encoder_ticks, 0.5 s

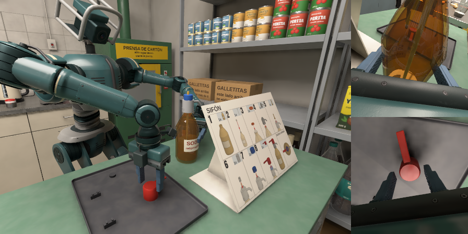R joints 105 40 -125 84 -74 67 132, 525 -261 51, -1 1 -100, 100 -9 -1, 58. L joints 77 32 -101 76 -6 40 -104, 532 -12 98, 4 -97 -25, -100 -4 -1, 92. Torso joints 394. Base. Camera 783 -618 382, -43 86 -29, 89 45 1
3244,2501,626,3001,1205,2809,3549,58,2924,2417,901,2916,1976,2501,867,92,394,0,0,2048

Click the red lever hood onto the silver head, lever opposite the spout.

3213,2493,622,2989,1193,2782,3550,58,2923,2418,903,2916,1976,2501,864,82,394,0,0,2048
